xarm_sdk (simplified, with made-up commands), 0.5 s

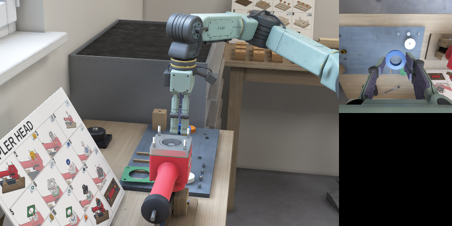R 684 -49 134, 0 0 -100, 26 97 0, 49. Base. Camera 869 1217 628, -11 -93 -34, -99 11 3
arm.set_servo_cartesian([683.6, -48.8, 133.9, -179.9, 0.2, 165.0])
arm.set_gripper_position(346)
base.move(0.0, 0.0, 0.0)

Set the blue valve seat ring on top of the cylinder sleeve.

arm.set_servo_cartesian([712.0, 68.4, 210.3, -180.1, 0.1, 165.0])
arm.set_gripper_position(279)
base.move(0.0, -0.2, 0.0)
